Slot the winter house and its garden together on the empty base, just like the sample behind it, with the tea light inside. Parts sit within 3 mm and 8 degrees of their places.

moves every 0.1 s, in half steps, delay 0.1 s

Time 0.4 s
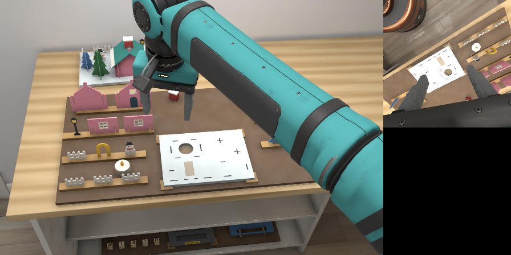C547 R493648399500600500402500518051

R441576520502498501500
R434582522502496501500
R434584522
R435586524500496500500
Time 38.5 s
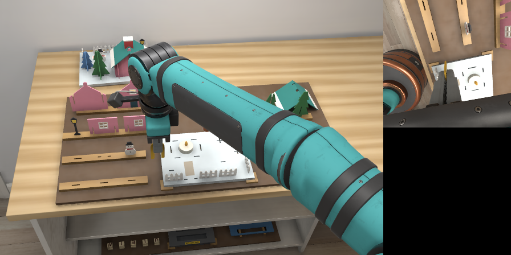C547 R494683406499600500487500599002

R591530470
R565548479
R537556490
R518548494
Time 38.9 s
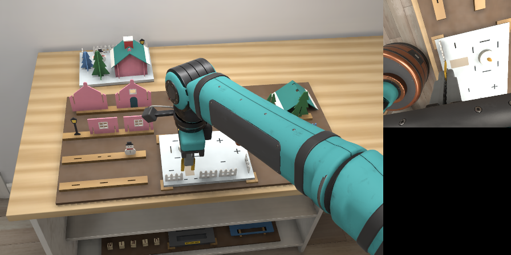C547 R507690402500600500487500599002

R505528497
R503510497
hold
hold
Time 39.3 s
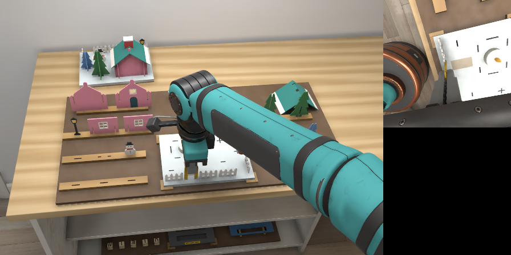C547 R508694401500600500487500599002

hold
R501498498
R501500498
R501504498
R501508498
R501508498
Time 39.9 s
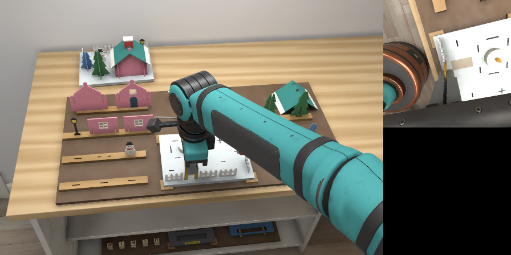C547 R508695402500600500487500599002

R501508498
R501508498
R501508498
hold
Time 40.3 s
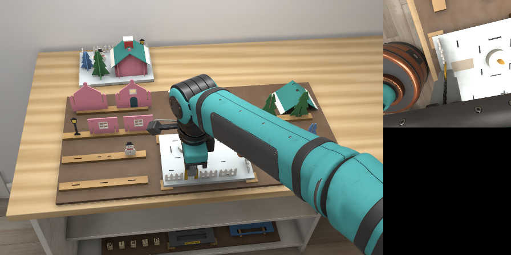C547 R508697402500600500487500599002

hold
R501498498500500500514
R500494497
R498476499
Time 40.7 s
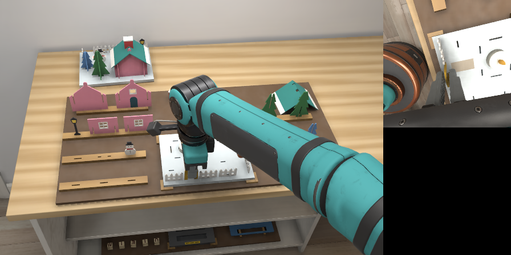C547 R508697402500600500487500599016

R494454500
R479438509
R459434518
R430448533
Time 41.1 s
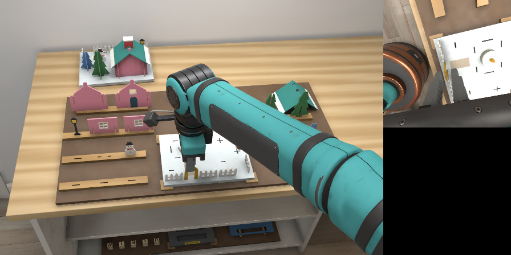C547 R504688403500600500487500599016

R410464544
R396484551
R393500551
R398516549
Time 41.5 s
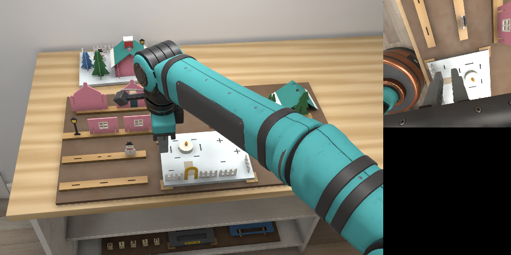C547 R486684412501600500487500599016

R406532546
R429548534
R453558521
R478554507
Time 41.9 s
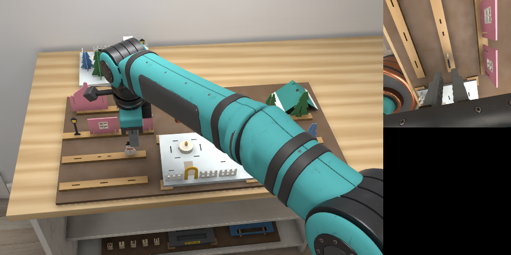C547 R471692419501600499487501599016

R493542502
R501522498
hold
R501498498
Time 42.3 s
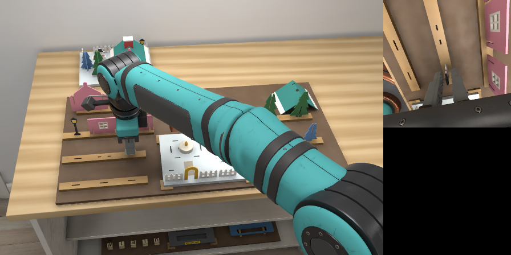C547 R470698420500600500487500599016

hold
hold
R501498498502500501484
hold
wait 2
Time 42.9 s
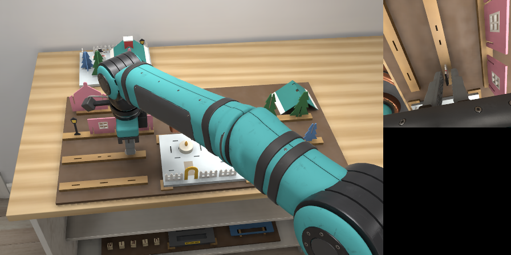C547 R470698420500600500487500599016

hold
hold
hold
hold
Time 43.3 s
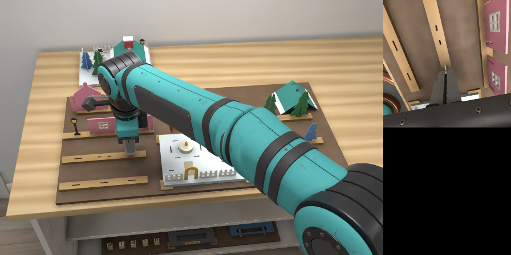C547 R470699420500600500487500599002

R503488497
R503476497
R511462496
R527454496
R552456494
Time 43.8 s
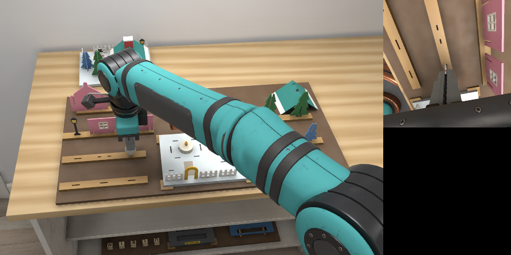C547 R471694420500600500487500599002

R583468492
R607482489
R621490487
R624494487
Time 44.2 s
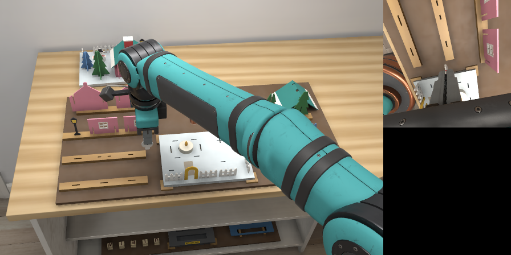C547 R487689419499600500487500599002

R624494487
R624494487
R624494487
R615500488
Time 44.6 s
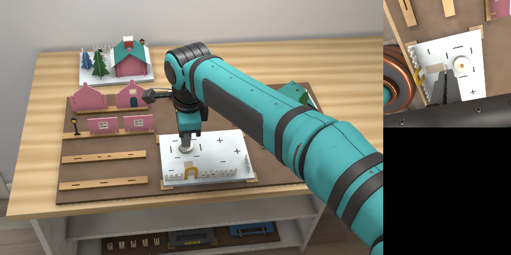C547 R510689417499600500487500599002

R600510490
R575520493
R545530496
R521526497
